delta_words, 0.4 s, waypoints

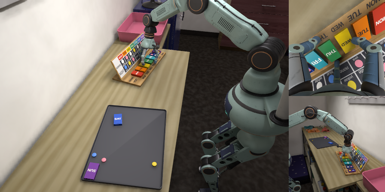R 16 699 1185, -9 98 -20, -99 -11 -8, 91, tips 0 -55 147, 44 25 147, -48 28 147. Base. Camera 741, 0 64 77, 100 0 0

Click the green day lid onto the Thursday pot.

R up 7 tipaway 0 open 1t500503500i501501500m502498500 B500500500
